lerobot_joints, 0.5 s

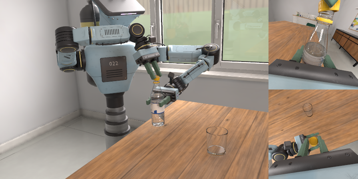R joints 116 1 -90 92 -90 73 -119, 420 145 1039, 42 29 -86, 56 -83 0, 31. L joints 93 68 -120 133 132 23 -56, 433 131 920, 67 -73 -14, -74 -67 -1, 56. Torso joints 172. Camera 1469 -148 1295, -94 17 -28, 20 98 -6
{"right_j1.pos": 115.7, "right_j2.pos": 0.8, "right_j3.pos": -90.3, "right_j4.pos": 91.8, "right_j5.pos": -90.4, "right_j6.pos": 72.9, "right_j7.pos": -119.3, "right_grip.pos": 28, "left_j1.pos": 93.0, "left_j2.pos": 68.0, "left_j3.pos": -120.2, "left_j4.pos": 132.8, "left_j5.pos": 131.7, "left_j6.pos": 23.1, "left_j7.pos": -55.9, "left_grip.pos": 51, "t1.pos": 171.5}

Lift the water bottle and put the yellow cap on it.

{"right_j1.pos": 116.2, "right_j2.pos": 4.7, "right_j3.pos": -93.6, "right_j4.pos": 104.5, "right_j5.pos": -106.9, "right_j6.pos": 65.9, "right_j7.pos": -105.1, "right_grip.pos": 23, "left_j1.pos": 93.1, "left_j2.pos": 68.0, "left_j3.pos": -120.2, "left_j4.pos": 133.0, "left_j5.pos": 131.8, "left_j6.pos": 23.2, "left_j7.pos": -55.8, "left_grip.pos": 46, "t1.pos": 171.6}
